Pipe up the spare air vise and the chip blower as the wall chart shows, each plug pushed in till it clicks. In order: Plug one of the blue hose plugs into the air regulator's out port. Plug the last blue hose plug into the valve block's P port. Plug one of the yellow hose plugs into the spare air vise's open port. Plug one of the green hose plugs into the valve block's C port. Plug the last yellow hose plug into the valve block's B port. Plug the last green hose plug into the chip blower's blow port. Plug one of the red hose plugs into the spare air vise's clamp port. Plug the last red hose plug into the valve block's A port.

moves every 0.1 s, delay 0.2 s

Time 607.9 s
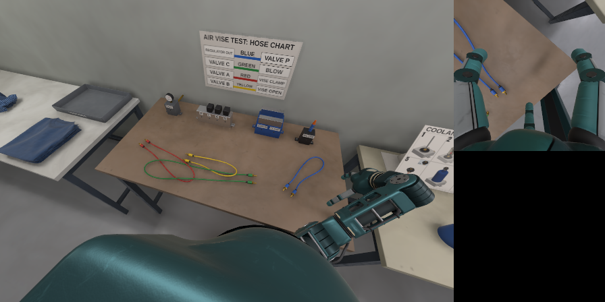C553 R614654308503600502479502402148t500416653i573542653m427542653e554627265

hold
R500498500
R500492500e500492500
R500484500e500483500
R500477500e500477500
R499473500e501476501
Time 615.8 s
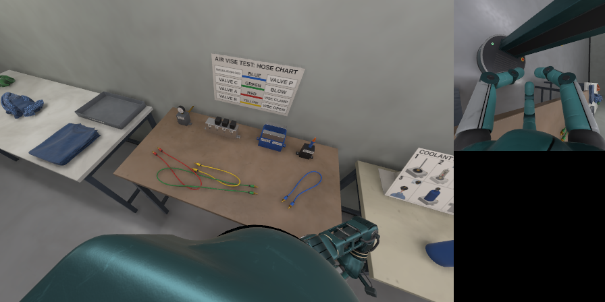C553 R582694246429560463433460562022t500481652i517510653m483510653e551632261

B514501574
R499500501 B515501577
B515501580
B516501580
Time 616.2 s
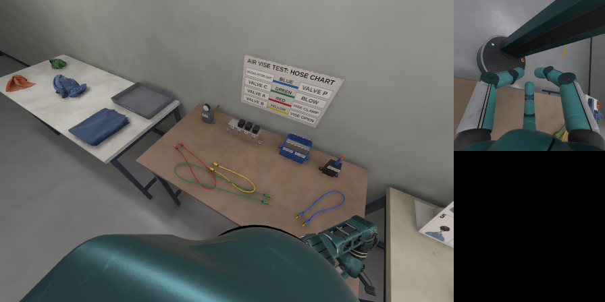C553 R582694246430560462433460562022t500481652i517510653m483510653e551631261

B515501578
B515501574
B513501568
B512501559
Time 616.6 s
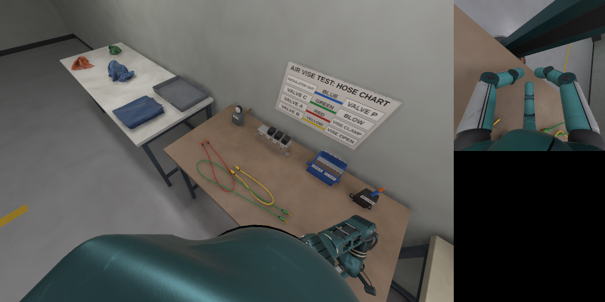C553 R582694247430560462433460562022t500481652i517510653m483510653e551631261

B509501550
B508501539
R500499498 B505500527
B503500514
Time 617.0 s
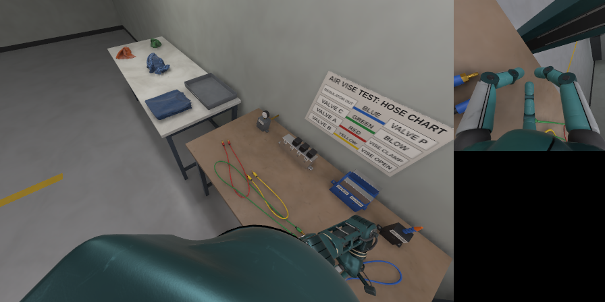C553 R582694246430560462433460562022t500481652i517510653m483510653e551631259

R500500498 B504500501
B511500486
B523500469
B536499454
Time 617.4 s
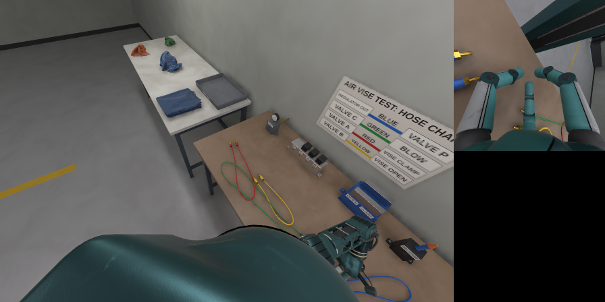C553 R582694246430560462433460562022t500481652i517510653m483510653e552632259

R503501503500501500500 B546498441
B553497431
B558496426
B560496425
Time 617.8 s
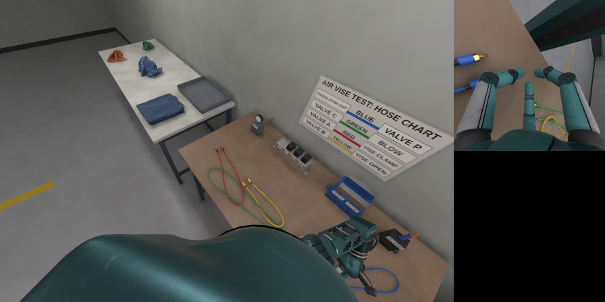C553 R582694246430561463433460563022t500481652i517510653m483510653e554632259

B558496427
B553497433
R500500499 B547497441
B538498453
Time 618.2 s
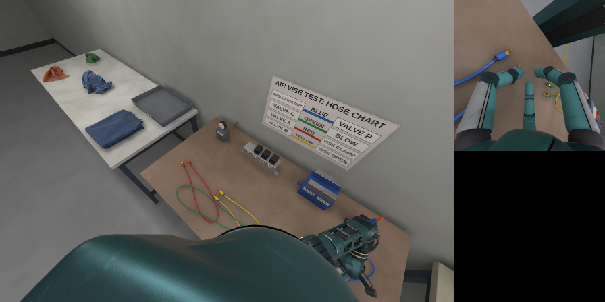C553 R582694246429560463433460563022t500481652i517510653m483510653e553632259

B526499468
B513499486
R498499499
hold
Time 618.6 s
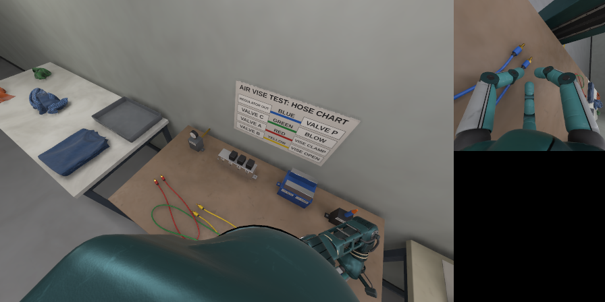C553 R581694245429560463433460563022t500481652i517510653m483510653e551632257

R498499499500499500500
hold
hold
hold
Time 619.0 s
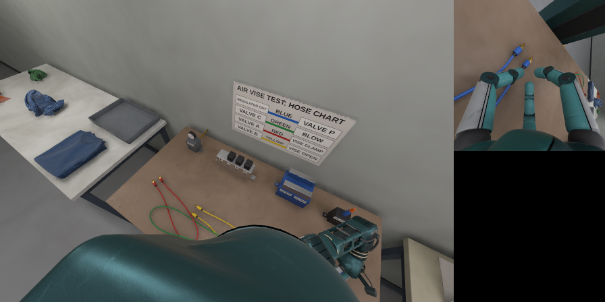C553 R582694246430560463433460562022t500481652i517510653m483510653e552632259

hold
hold
R496502498 B500500500
R493506497500500501500
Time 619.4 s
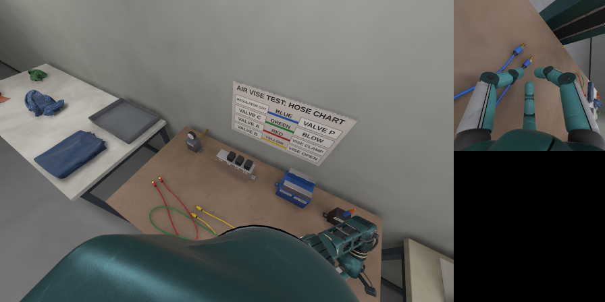C553 R582694246429560462433460562022t500481652i517510653m483510653e551632258

R488511495499500502500
R486514493
R485515493499500501500
R486514493
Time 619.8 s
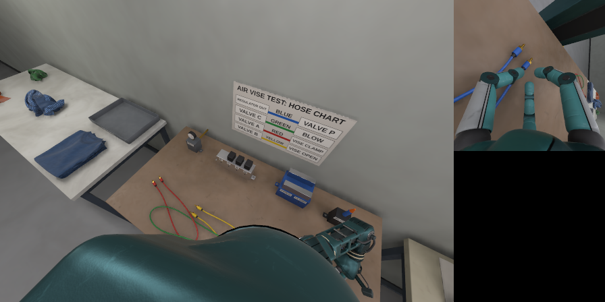C553 R578697244429559462433459563022t500481652i517510653m483510653e548634257

R490511495500500501500
R495508497
hold
R500501500
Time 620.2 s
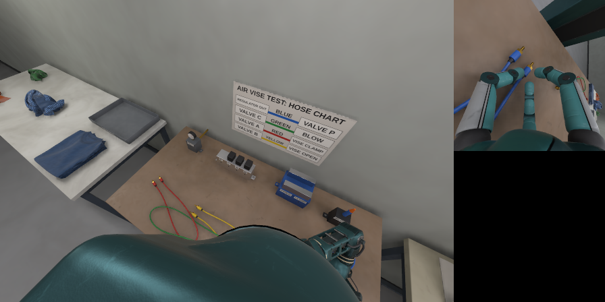C553 R573703242428558462434459563022t500481652i517510653m483510653e546636256

hold
hold
R499500500
R499502500
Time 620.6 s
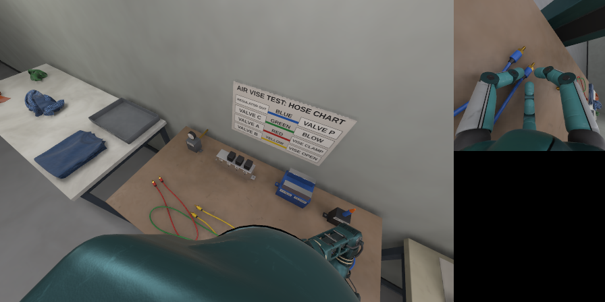C553 R573703242428558462434459563022t500481652i517510653m483510653e546636256

R500505500
R500506499500501500500
R500506499
R500506500
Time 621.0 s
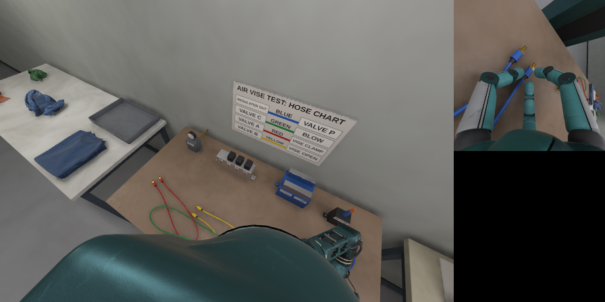C553 R573705242427557462434459563022t500481652i517510653m483510653e547635256

R500505500
hold
R500501500
hold
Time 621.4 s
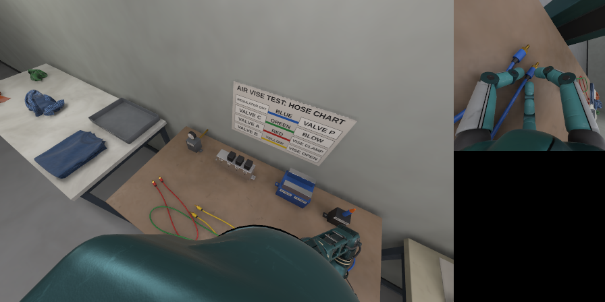C553 R573707242427557462435459563022t500481652i517510653m483510653e549634257

Rt500499500
hold
R500503500
R500504500t500498501
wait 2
R496500501501500498500t500498501i499499499m499500500
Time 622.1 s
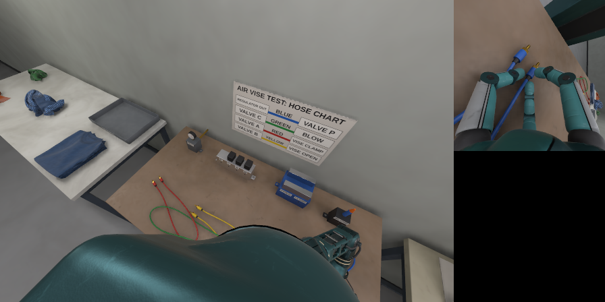C553 R573707242427557462434459563020t500482651i517510653m484509652e550633257

R491497501502499497500t500502499i495497497m504498498
R491500500501499498500t500503499i494496497m505497498
R495505499
R498505500500500500500
